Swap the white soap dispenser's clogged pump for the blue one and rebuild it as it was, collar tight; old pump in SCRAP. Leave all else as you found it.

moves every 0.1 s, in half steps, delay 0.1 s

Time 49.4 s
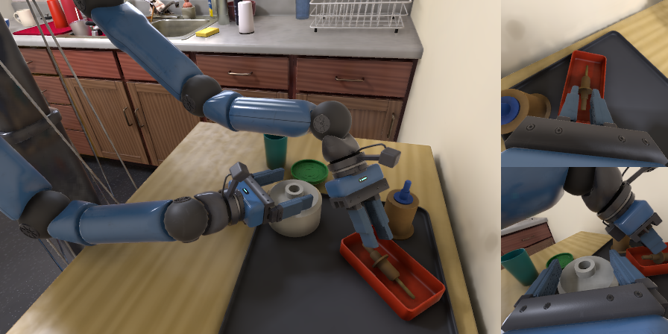C537 R517604371587514548548500412090e389607360 L551609340534573440412502452032e465576421

L517414520474484471500
L528426542472482472500
L542450567475480479500
R500500502 L549476586480478487500
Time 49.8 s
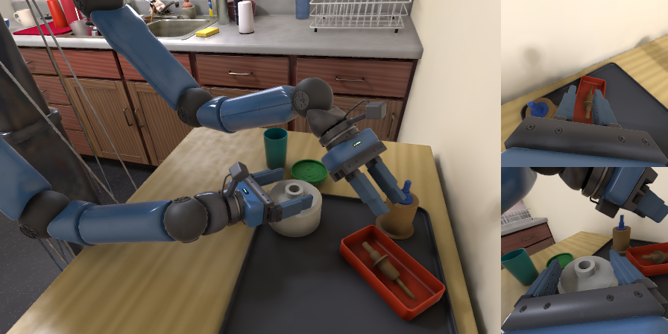C537 R517604371587514548548500412090e389607360 L556592347554552434420508440032e460586428

L547496586490482499500
L536512572504488514500
L521516548511494523500
L507516521514498524500
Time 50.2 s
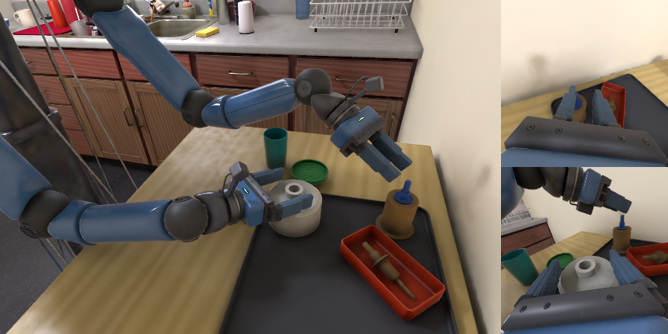C537 R518604371587514548548500412090e389607360 L565592364560552439428503431032e463586434

L499510506513500518500
hold
hold
hold
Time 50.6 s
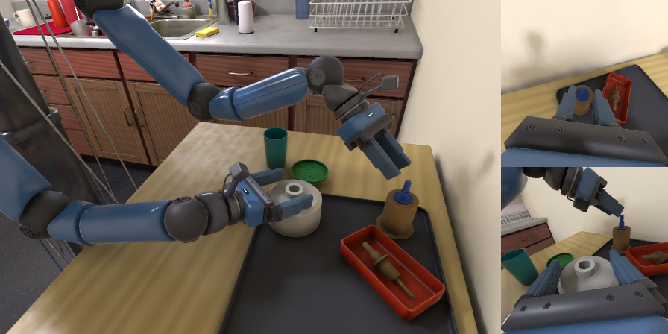C537 R517605371587514548548500412090e389607360 L565593365554562443427500431032e466583433

hold
hold
L500500500
L502500500
hold
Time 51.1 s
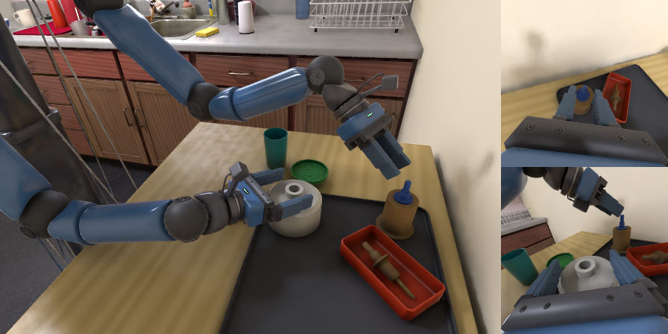C537 R517605371587514548548500412090e389607360 L565594365554562443427500431032e466583433

hold
hold
L505516491
L512532482
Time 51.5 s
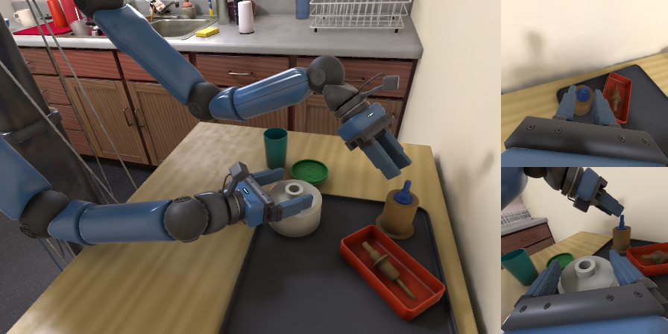C537 R517604371587514548548500412090e389607360 L566595365554562443427500431032e466582432

L515534480
L516528482
L514524486
L510518488
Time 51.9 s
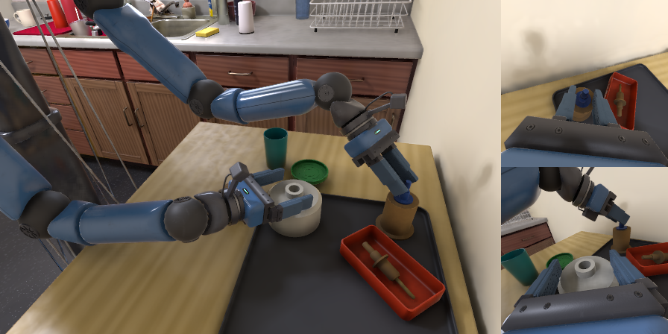C537 R518605371587514548548500412090e389607360 L570602361554562443427500431032e468579430

L505510493
hold
L500500500
L500500500500500500475
hold
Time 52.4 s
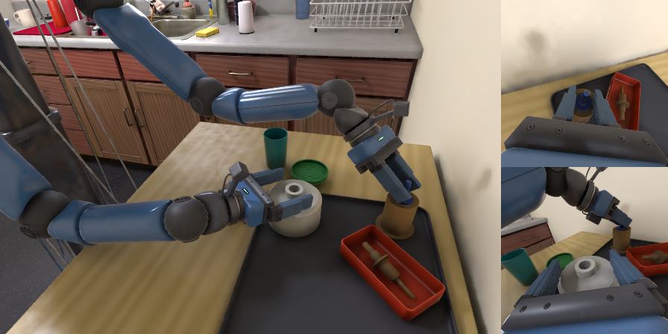C537 R517605371587514548548500412090e389607360 L570603360554562443427500431032e468578430

hold
L500498500
hold
hold
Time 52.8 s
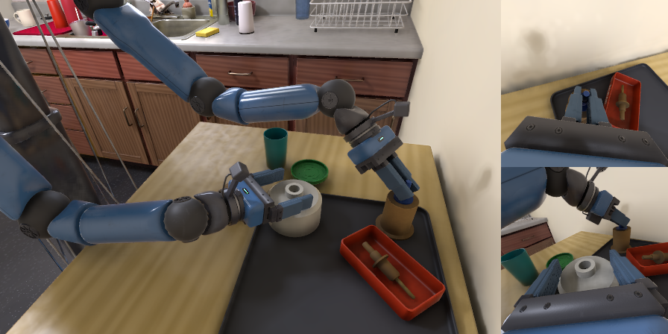C537 R517605371587514548548500412090e389607360 L570603360554562443427500431014e468578430

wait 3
L498494500
Re498488500 L498488500e502488500
R500500500e498480500 L500482500e502478500
Re498478500 L500478500e502474500
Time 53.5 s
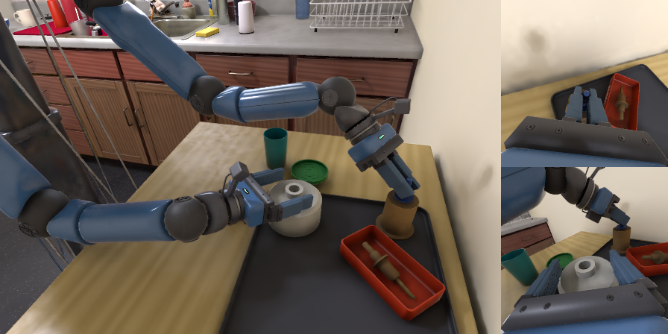C537 R518604371587514548548500412090e389604360 L571601360554562443427500431013e468576430

Re498476500 L498474500e500474500
R498500500e498472500 L498470500e500470500
Re498468500 L500466500e502466500
Re500464500 L500464500e502462500
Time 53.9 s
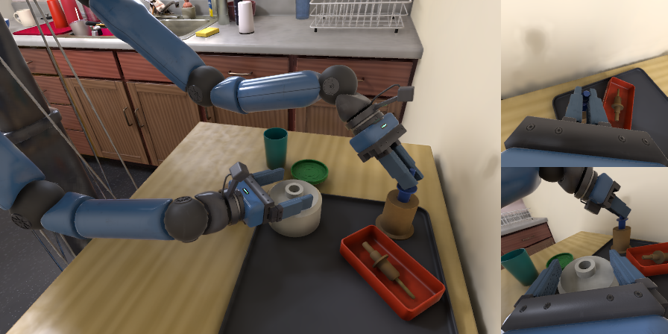C537 R517605371587514548548500412090e388598360 L570595360554562443427500431013e468569430

Re502460500 L500460500e500460500
Re502458500 L498458500e500458500
Re504456499 L498458500e500458500
Re506456499 L498458500e500458500
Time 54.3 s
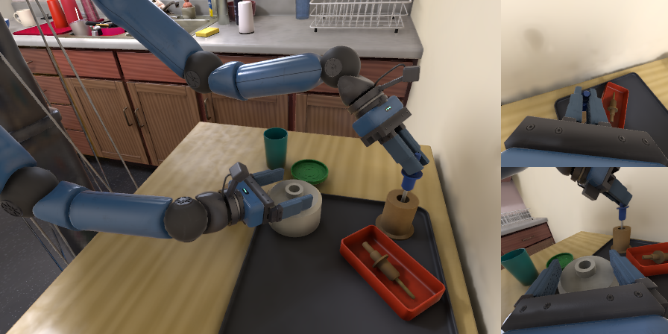C537 R517605371587514548548500412090e389589360 L570585360554562443427500431013e468560430

Re506456499 L500458500e502458500
R500500500e508456499 L500458500e502458500
Re510456499 L500460500e502458500
Re510458499 L498462502e500462502
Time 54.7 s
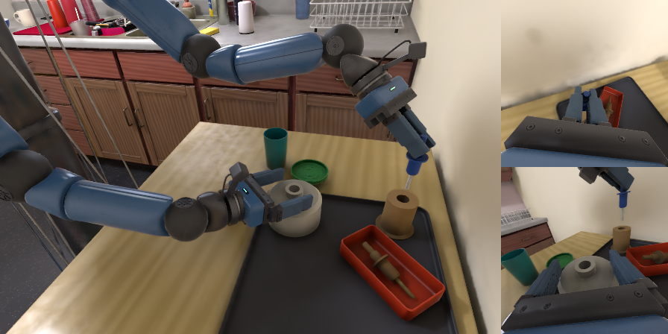C537 R517605371587514548548500412090e390579360 L570576359554562443427500431013e468551430

Re510462499 L498466502e500466502
Re510466499 L500470500e502470500
R500498500e508472499 L500474500e502474500
Re506478499 L500478500e502480500
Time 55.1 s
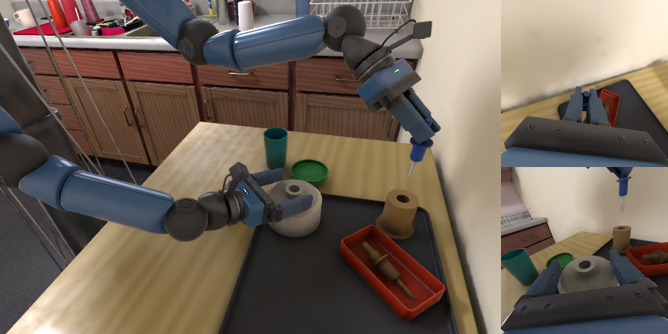C537 R517605371587514548548500412090e392571359 L570570360554562443427500431013e468544430

L500484500e502484500
R500498500 L500488500e502488500
L498494500
hold
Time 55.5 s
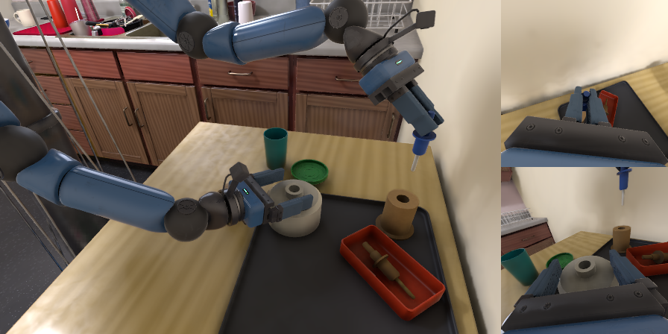C537 R517605371587514548548500412090e393568359 L571567360554562443427500431013e468542430

hold
hold
R498502500 L472502504500502500500
R498506502 L443510510500504500500
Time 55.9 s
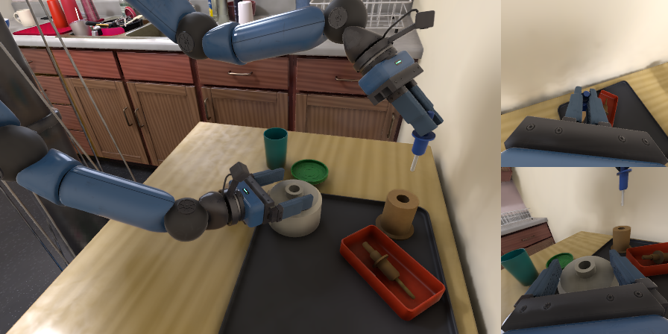C537 R518605371587514548548500412090e393568359 L568568360554562443427500432013e467544430

R498508502 L419516513500506500500
R498508500 L404516518500508500500
R498508500 L396520519500508500500
R498512500 L395522517500508500500
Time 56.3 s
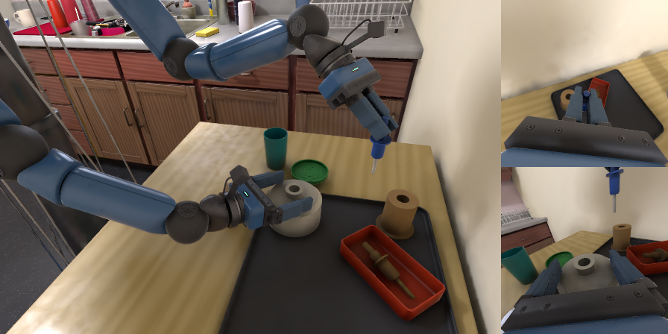C537 R517606371587513548548500412090e394568359 L548572364551562440424500435013e452560436

R498518500 L397522517500508502500
R498522500 L399524516500508502500
R498526500 L407524513500508500500
R496532501 L419522511498508500500
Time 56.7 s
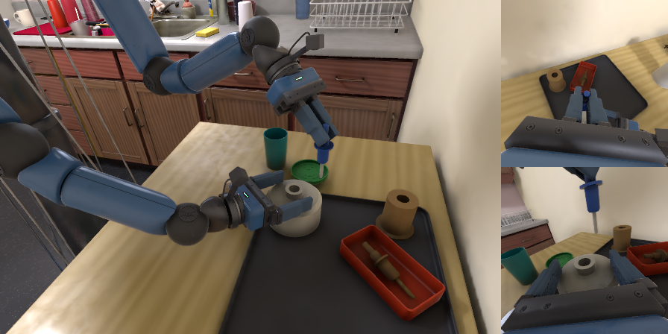C537 R517606371587511548548500412090e396567359 L525576367548562437420500440013e435570444

L447526508
L476530503
L498520498
R500532500 L506508497
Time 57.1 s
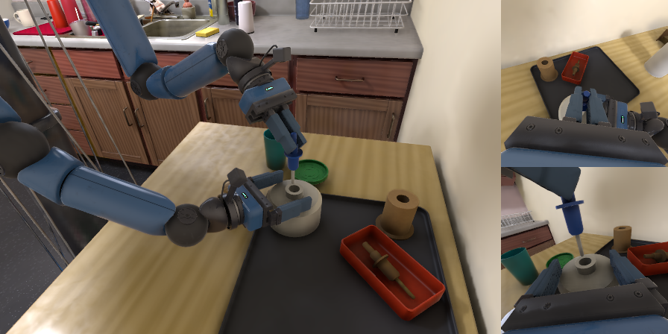C537 R517606371587510548548500412090e396567359 L517581369546561436419500441013e428573447

R498532500495500509500
hold
R496532501
hold
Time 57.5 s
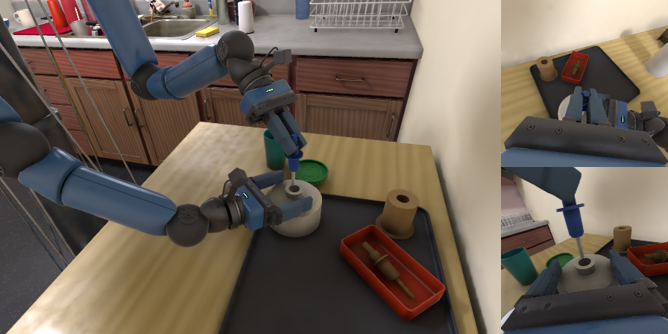C537 R517606371587510548548500412090e396567359 L517581369546561436419500441014e428573447

hold
L508504497
L512506496
hold
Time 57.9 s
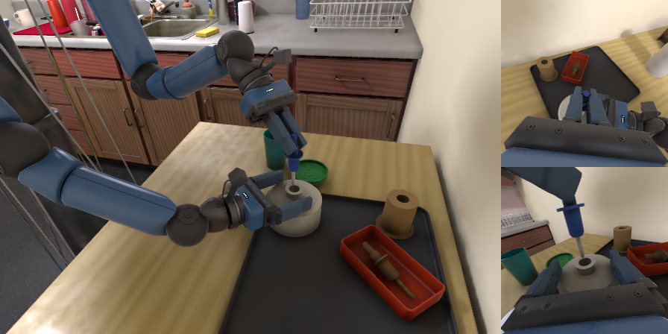C537 R517606371587510548548500412090e396567359 L517581369546561436419500441014e428573447

hold
hold
L506518499
L506536497
